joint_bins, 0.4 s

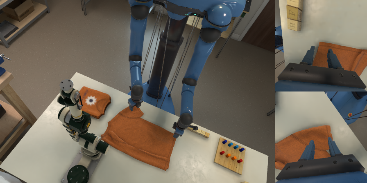R joints -23 4 103 0 -106 -30, 425 -69 835, 0 0 -100, -80 60 0, 45. L joints 7 10 95 0 -105 -97, 495 264 839, 0 0 -100, 100 0 0, 44. Torso joints 701. Base. Camera 1089 83 2103, -53 -12 -84, -36 93 9

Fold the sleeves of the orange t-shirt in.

118 111 133 127 141 120 123 128 126 114 128 144 128 120 128 128 128 128
